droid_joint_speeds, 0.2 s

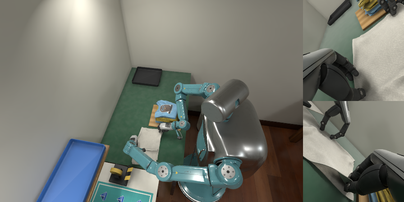R joints 57 40 -105 128 -18 -100 104, 406 -157 21, 37 -10 -93, 92 -11 38, 0, tips 15 38 126, 21 50 125, 4 48 126. L joints 74 1 -78 38 97 -53 -57, 583 -33 16, 0 -1 -100, -16 99 -1, 30, tips 15 -24 124, 21 -69 126, 4 -70 126. Torso joints 282. Base. Camera 356 466 1195, 10 -61 -78, -99 -9 -5

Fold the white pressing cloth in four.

[0.00, 0.00, 0.00, 0.00, 0.00, 0.00, 0.00, 1.00, 0.000, 0.000, 0.000, 0.000, 0.000, 0.000, 0.000, 0.000, 0.000, 0.03, 0.08, -0.02, 0.18, -0.04, 0.00, 0.14, 0.68, 0.000, 0.000, 0.000, 0.000, 0.000, 0.000, 0.005, -0.001, -0.001, 0.000, 0.000, 0.000, 0.00]
